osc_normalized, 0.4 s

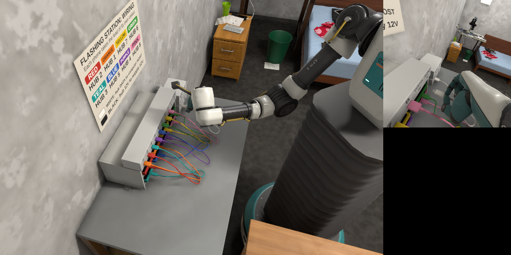R 475 -405 947, 28 -24 -93, -65 -76 0, 0, tips 17 37 107, 19 52 109, 7 45 62, -10 43 55, -22 42 50. Base. Camera 779 344 1768, -25 -60 -76, -92 39 0

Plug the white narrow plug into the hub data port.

[0.066, -0.014, -0.004, 0.008, 0.011, -0.010, 0.99, 0.000, 0.000, 0.000, 0.000, 0.000, 0.000, 0.000, 0.000, 0.000, 0.000, 0.000, 0.000, 0.000, 0.000, 0.000, 0.000, 0.000, 0.000]
